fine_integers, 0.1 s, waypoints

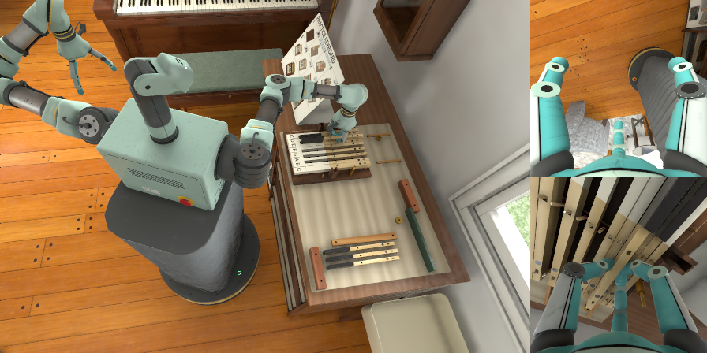R 469 -471 72, -4 -1 -100, 91 41 -4, 6, tips 0 -15 145, 5 7 142, -5 7 142. L 289 454 300, 0 0 -100, 64 -77 0, 142, tips 0 82 147, 71 -41 147, -71 -41 147. Base. Camera -339 -325 1082, 47 8 -88, 27 -96 5
46854,-47096,7191,-16889,-26111,510,589,0,-1503,14509,506,722,14226,-543,717,14201,28910,45435,29993,29488,10759,-59,14210,0,8199,14658,7108,-4101,14654,-7108,-4103,14654,0,0,0

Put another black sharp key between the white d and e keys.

46881,-47091,7182,-16888,-26116,509,0,0,-202,13909,-594,-178,13426,657,-183,13401,28932,45423,29990,29493,10718,-61,14210,0,8202,14656,7111,-4103,14652,-7111,-4104,14652,30,42,-5
